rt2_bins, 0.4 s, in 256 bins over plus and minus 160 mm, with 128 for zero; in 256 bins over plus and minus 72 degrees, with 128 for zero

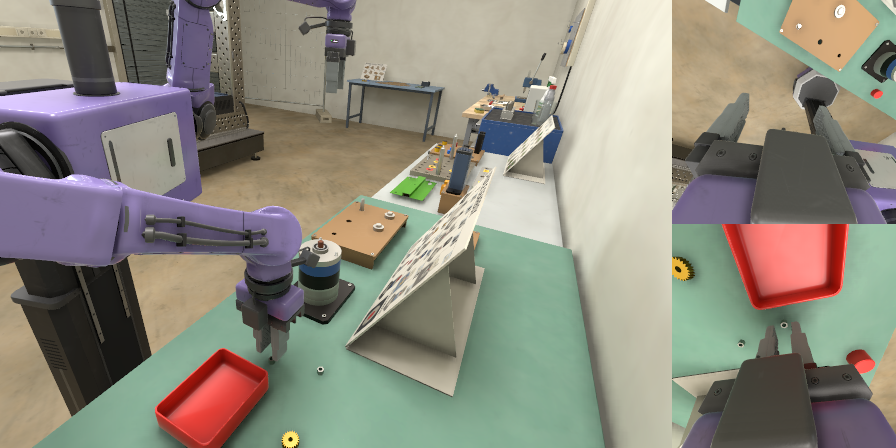R 415 -162 39, 0 1 -100, -95 32 0, 22. L 393 436 384, 0 0 -100, 0 -100 0, 94. Base. Camera 562 -557 488, -12 88 -46, 98 17 7

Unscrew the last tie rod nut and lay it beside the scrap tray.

0 131 175 181 128 128 109 212 128 128 128 128 128 128 0 128 128 128
